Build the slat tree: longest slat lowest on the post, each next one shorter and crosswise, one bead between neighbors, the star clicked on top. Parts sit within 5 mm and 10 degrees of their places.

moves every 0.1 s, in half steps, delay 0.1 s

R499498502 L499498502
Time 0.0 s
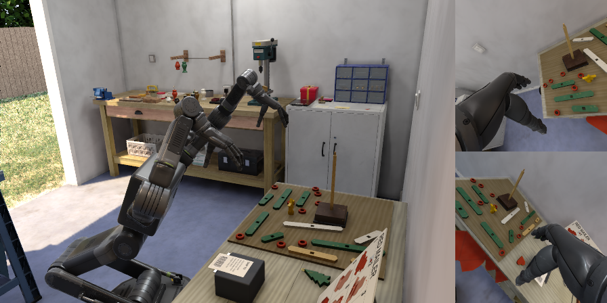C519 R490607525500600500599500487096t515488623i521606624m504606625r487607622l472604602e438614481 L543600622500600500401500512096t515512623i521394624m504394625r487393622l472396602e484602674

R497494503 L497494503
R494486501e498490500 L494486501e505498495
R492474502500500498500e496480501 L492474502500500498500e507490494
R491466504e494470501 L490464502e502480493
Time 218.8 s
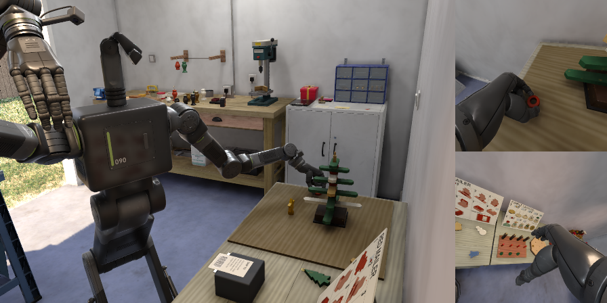C519 R422532401500600500560500420096t515488623i521606624m504606625r487607622l472604602e352539418 L593675609510587451402500479014t515473624i515433625m506457572r490460564l479461558e493635597

L499432478t500495499i500505499m500500497r500500497l500500498
L497418467500496500500m500500497l500500498
L498406459500494500500t500494499i501507499m500500497r500500497l500500498
L498400452500494500500t501492498i502508498m500500497l500499498
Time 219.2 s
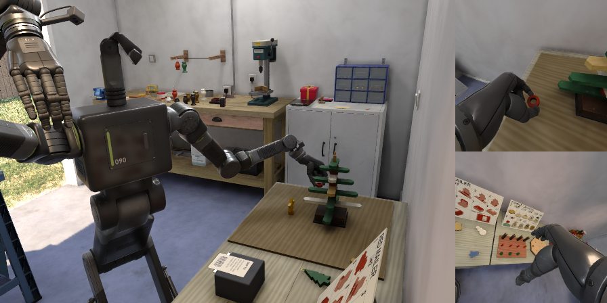C519 R422532401500600500560500420096t515488623i521606624m504606625r487607622l472604602e352539418 L593660604512587452403500476014t515473624i515432625m507457568r490460561l479461555e492635598

L500396449500494500500t501491498i502510498m500500497r500499498l500499498
L499394444500494500500t501489497i501510497m500500497r500499498l500499498
L499396444498494499500t501488497i501511497m500499498l500499498
L499398440498494499500t501487497i501512497m500499498r499499498
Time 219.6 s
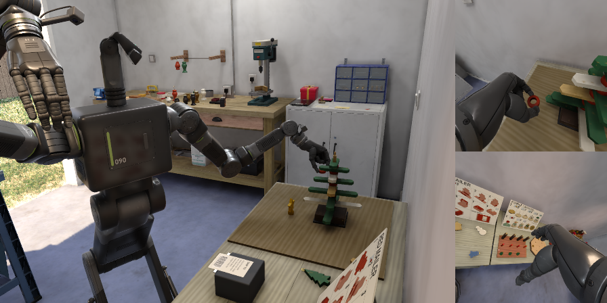C519 R422532401500600500560500420096t515488623i521606624m504606625r487607622l472604602e352539418 L593641595514587453404500472014t515473624i516433625m507457565r490459558l479460553e494634598

L497400439500494500500t501488497
L498402435500494500500m500499499l500499499
L500406432500494500500r500498499
L500418432
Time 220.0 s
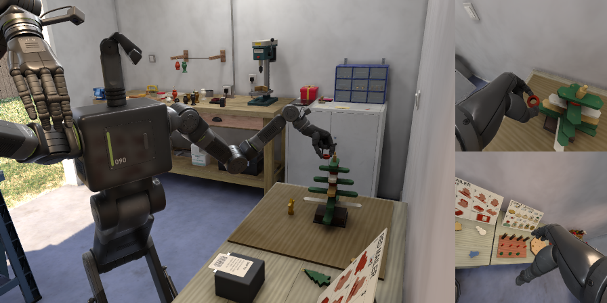C519 R422532401500600500560500420096t515488623i521606624m504606625r487607622l472604602e352539418 L593621583516587453405500468014t515473624i515433625m507456563r490459557l478459551e501629597

L500428430500496500500
L500448430498496499500
L501466432498496499500
L503488439
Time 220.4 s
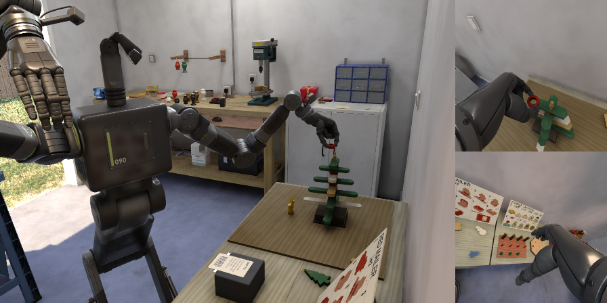C519 R422532400500600500560500420096t515488623i521606624m504606625r487607622l472604602e352539418 L593606569518587454407500464014t515473624i515433625m507455563r490457556l478458551e509622596

L503502452500498500500t501489497i502511497
L502506471t500493499i501507499
Lt500495499i501505499m500500501r500500501l501501501
Lm500501502r500501502
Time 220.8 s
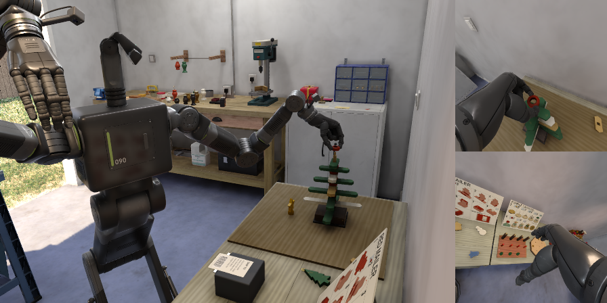C519 R422532400500600500560500420096t515488623i521606624m504606625r487607622l472604602e352539418 L594606559519587454407500463014t515473624i515432625m507455563r490457556l478458551e512621594

Ll501501502
Lm500500502
hold
L496498499
hold
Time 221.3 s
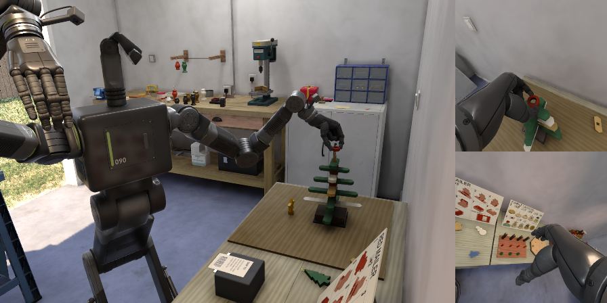C519 R422532400500600500560500420096t515488623i521606624m504606625r487607622l472604602e352539418 L594606559519587453407500463015t515473624i515432625m507455566r490458558l479459553e512621594

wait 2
L498500499
L496504499
L496506499
L497508497
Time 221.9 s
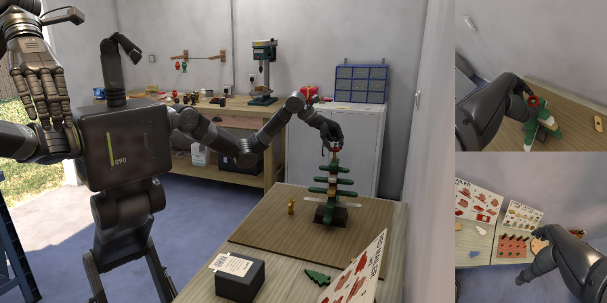C519 R422532400500600500560500420096t515488623i521606624m504606625r487607622l472604602e352539418 L594607559519587454407500463015t515473624i515432625m507455566r490458558l479459553e511622594

L499508497
L499510497
L498510499
L498510499
